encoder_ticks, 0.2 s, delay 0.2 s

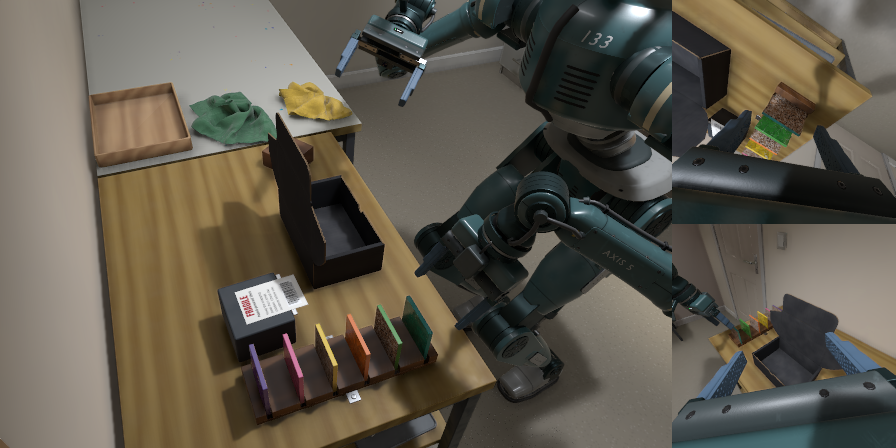R joints 37 38 -22 140 -131 73 6, 438 -88 278, 70 63 -35, 71 -65 27, 110. L joints 41 57 -35 120 62 -87 61, 471 255 114, 41 -16 -90, -21 94 -27, 87. Torso joints 251. Base. Camera 819 634 725, -29 -66 -70, -92 38 3
2466,2479,1798,3645,561,2875,2112,110,2513,2698,1648,3408,2755,1062,2740,87,251,0,0,2048

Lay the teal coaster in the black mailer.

2466,2479,1798,3645,562,2875,2111,110,2548,2675,1574,3418,2641,1047,2629,87,251,0,0,2048
